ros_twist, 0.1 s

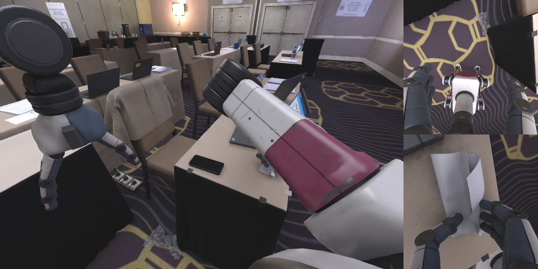R 445 -596 25, -31 -6 -95, -93 -18 31, 29, tips 0 -23 144, 23 24 146, 0 24 146, -23 24 146. L 531 -22 270, 0 0 -100, 0 -100 0, 126, tips 0 76 145, 23 -74 147, 0 -74 147, -23 -74 147. Camera 218 -53 520, 67 -50 -55, -60 -80 0

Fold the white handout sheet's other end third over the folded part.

right_twist: {linear: {x: -0.009, y: -0.006, z: -0.018}, angular: {x: 0.10, y: -0.68, z: 0.05}}
right_gripper: {position: 0.019}
right_thumb: {thumb_x: 0.000, thumb_y: 0.000, thumb_z: 0.000}
right_index: {index_x: 0.000, index_y: -0.013, index_z: -0.001}
right_middle: {middle_x: 0.000, middle_y: 0.000, middle_z: 0.000}
right_ring: {ring_x: 0.000, ring_y: 0.000, ring_z: 0.000}
left_twist: {linear: {x: 0.000, y: 0.000, z: 0.000}, angular: {x: 0.00, y: 0.00, z: 0.00}}
left_gripper: {position: 0.126}
left_thumb: {thumb_x: 0.000, thumb_y: 0.000, thumb_z: 0.000}
left_index: {index_x: 0.000, index_y: 0.000, index_z: 0.000}
left_middle: {middle_x: 0.000, middle_y: 0.000, middle_z: 0.000}
left_ring: {ring_x: 0.000, ring_y: 0.000, ring_z: 0.000}
